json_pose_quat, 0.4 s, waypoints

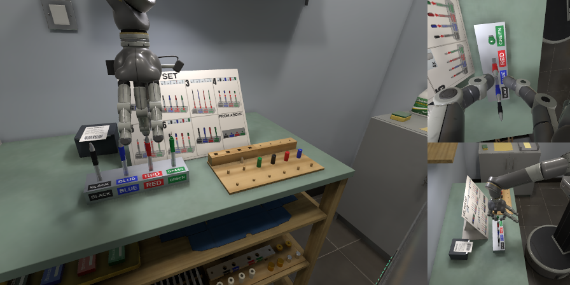R 662 19 177, -8 3 -100, -91 41 9, 14, tips 0 -20 176, 30 125 157, 0 17 178, -30 125 157. Camera 169 194 389, 69 -56 -46, -62 -79 3
{"arm": {"position": [0.662, 0.019, 0.177], "rotation": [0.025, 0.544, -0.838, -0.037], "gripper": 0.014, "thumb": [0.000, -0.020, 0.176], "index": [0.030, 0.125, 0.157], "middle": [0.000, 0.017, 0.178], "ring": [-0.030, 0.125, 0.157]}}

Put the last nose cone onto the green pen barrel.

{"arm": {"position": [0.651, -0.015, 0.209], "rotation": [0.027, 0.715, -0.697, -0.033], "gripper": 0.013, "index": [0.030, 0.124, 0.158]}}
